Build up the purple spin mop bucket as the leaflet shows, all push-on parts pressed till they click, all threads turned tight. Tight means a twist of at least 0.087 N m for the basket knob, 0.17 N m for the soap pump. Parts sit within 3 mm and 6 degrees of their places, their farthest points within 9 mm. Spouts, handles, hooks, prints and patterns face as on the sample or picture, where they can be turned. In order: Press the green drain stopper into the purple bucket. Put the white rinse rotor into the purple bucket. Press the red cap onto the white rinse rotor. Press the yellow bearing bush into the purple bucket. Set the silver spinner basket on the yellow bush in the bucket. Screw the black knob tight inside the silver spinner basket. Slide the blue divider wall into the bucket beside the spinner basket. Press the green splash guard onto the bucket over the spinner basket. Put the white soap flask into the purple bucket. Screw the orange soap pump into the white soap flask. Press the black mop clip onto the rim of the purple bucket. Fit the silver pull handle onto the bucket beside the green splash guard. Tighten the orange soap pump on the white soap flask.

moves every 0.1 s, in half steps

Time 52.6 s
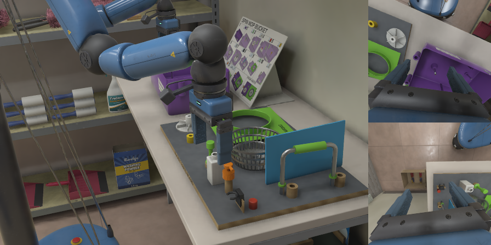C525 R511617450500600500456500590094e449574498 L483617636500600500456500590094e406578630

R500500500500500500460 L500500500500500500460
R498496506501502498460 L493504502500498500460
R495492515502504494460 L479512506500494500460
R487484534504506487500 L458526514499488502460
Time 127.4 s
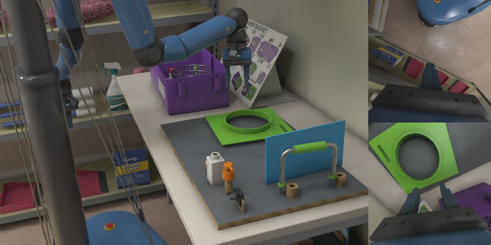C525 R543640601501600501400501502052e471593566 L362711690500600500418500443000e395595644

R561538420499474497500
R561540420496474498500
R561542420496474498500
R561540420499476497500
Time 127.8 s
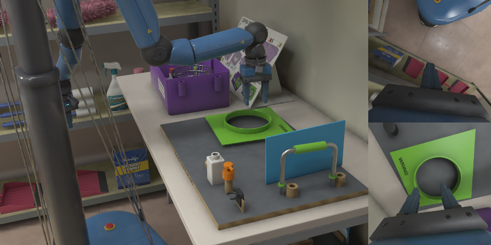C525 R557649583501600501402501482052e477591563 L362711690500600500418500443000e395595644

R561538420499476497500
R562534418498474499500
R559530415498474499500
R557528414498474499500
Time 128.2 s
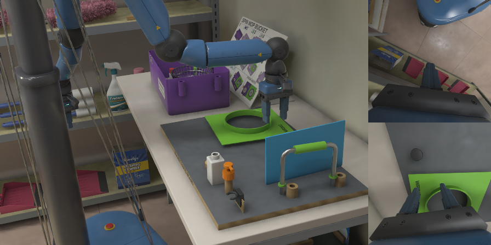C525 R569657564501600501407501463052e488588559 L362711690500600500418500443000e395595644

R554524415499476502500
R549518421499478502500
R536514441498484499500
R521512463498490499500
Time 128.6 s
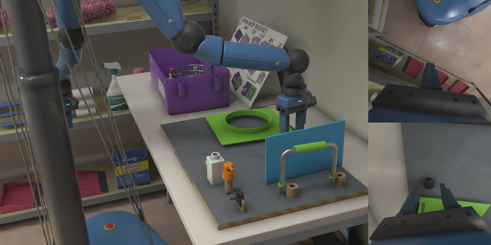C525 R579661549500600500413500450052e501581554 L362711690500600500418500443000e395595644

R509506484500494500500
hold
hold
hold
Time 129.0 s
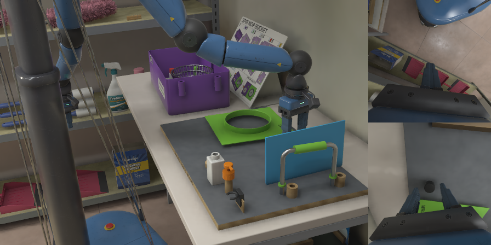C525 R579662548500600500414500448052e503579553 L362711690500600500418500443000e395595644

hold
R500508500
R500516500
R500524500
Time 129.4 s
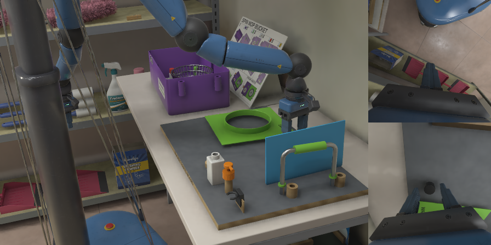C525 R579664548500600500414500448052e504579553 L362711690500600500418500443000e395595644

R499530502500500500486
R499526502
R500518500
R500510500
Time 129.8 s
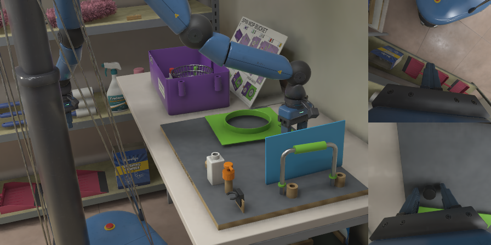C525 R579669548500600500414500448046e507577553 L362711690500600500418500443000e395595644

hold
hold
R500498500500500500487
hold
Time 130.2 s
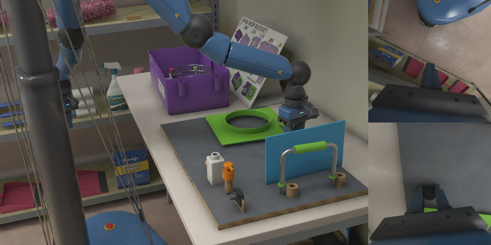C525 R579669548500600500414500448029e507576553 L362711690500600500418500443000e395595644

hold
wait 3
R500492500
R498482504
R490470517498490499500
